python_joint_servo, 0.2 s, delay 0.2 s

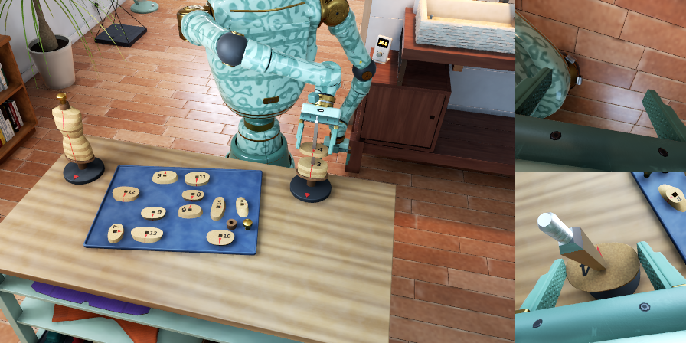R joints 108 -6 -112 82 -145 108 88, 544 10 1006, 54 -35 -77, -54 -84 0, 85. L joints 8 38 -103 55 -17 -22 100, 12 358 462, 0 0 -100, 47 88 0, 110. Torso joints 335. Base. Camera 1567 -459 1862, -73 21 -65, 28 96 0
right.servo_j([1.883, -0.099, -1.956, 1.424, -2.529, 1.885, 1.532])
right.gripper.move(0.085)
left.servo_j([0.133, 0.663, -1.802, 0.964, -0.302, -0.387, 1.739])
left.gripper.move(0.110)
torso.move(0.335)
base.move(0.000, 0.000, 0.000)

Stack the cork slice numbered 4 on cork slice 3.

right.servo_j([1.816, -0.132, -2.041, 1.385, -2.517, 1.782, 1.627])
right.gripper.move(0.079)
left.servo_j([0.132, 0.660, -1.802, 0.958, -0.304, -0.383, 1.739])
